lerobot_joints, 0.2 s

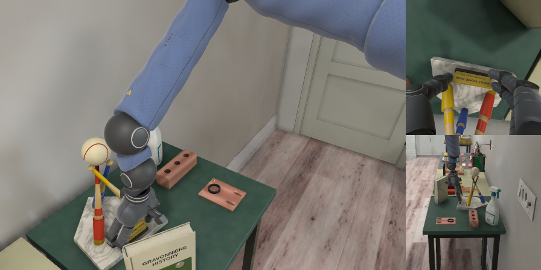R joints 3 96 -41 117 -54 -26 85, 420 -715 64, 7 -24 -97, 90 44 -4, 79, tips 0 -56 177, 15 41 178, -15 51 178. Torso joints 836. Base. Camera 532 -147 758, -41 -72 -56, -87 49 1
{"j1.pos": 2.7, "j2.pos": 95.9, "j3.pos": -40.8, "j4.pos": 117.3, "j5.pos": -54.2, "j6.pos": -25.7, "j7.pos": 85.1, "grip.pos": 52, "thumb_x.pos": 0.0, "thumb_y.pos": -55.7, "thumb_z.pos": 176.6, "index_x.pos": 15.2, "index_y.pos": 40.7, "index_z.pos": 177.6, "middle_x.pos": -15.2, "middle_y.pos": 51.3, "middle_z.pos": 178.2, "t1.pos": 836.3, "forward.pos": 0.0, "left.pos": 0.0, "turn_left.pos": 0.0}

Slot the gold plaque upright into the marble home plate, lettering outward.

{"j1.pos": 2.7, "j2.pos": 95.9, "j3.pos": -40.9, "j4.pos": 117.2, "j5.pos": -54.1, "j6.pos": -25.6, "j7.pos": 84.9, "grip.pos": 43, "thumb_x.pos": 0.0, "thumb_y.pos": -51.9, "thumb_z.pos": 176.6, "index_x.pos": 15.2, "index_y.pos": 40.9, "index_z.pos": 177.6, "middle_x.pos": -15.2, "middle_y.pos": 45.7, "middle_z.pos": 177.9, "t1.pos": 836.3, "forward.pos": 0.0, "left.pos": 0.0, "turn_left.pos": 0.0}
